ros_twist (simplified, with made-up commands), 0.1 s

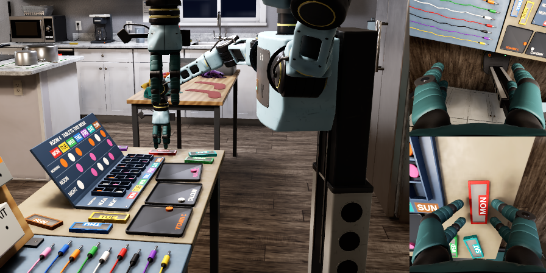R 418 -563 45, 0 0 -100, -11 -99 0, 47, tips 19 -32 131, 19 31 131, -19 31 131, -19 -31 131. L 359 310 400, 0 0 -100, 0 -100 0, 112, tips 19 66 131, 19 -66 131, -19 -66 131, -19 66 131. Base. Camera 318 1277 572, -3 -96 -26, -100 4 -1

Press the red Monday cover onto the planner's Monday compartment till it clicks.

right_twist: {linear: {x: 0.000, y: 0.000, z: 0.000}, angular: {x: 0.00, y: 0.00, z: 0.00}}
right_gripper: {position: 0.048}
right_thumb: {thumb_x: 0.000, thumb_y: 0.000, thumb_z: 0.000}
right_index: {index_x: 0.000, index_y: 0.000, index_z: 0.000}
right_middle: {middle_x: 0.000, middle_y: 0.000, middle_z: 0.000}
right_ring: {ring_x: 0.000, ring_y: 0.000, ring_z: 0.000}
left_twist: {linear: {x: 0.000, y: 0.000, z: 0.000}, angular: {x: 0.00, y: 0.00, z: 0.00}}
left_gripper: {position: 0.112}
left_thumb: {thumb_x: 0.000, thumb_y: 0.000, thumb_z: 0.000}
left_index: {index_x: 0.000, index_y: 0.000, index_z: 0.000}
left_middle: {middle_x: 0.000, middle_y: 0.000, middle_z: 0.000}
left_ring: {ring_x: 0.000, ring_y: 0.000, ring_z: 0.000}
cmd_vel: {linear: {x: 0.000, y: 0.000}, angular: {z: 0.00}}
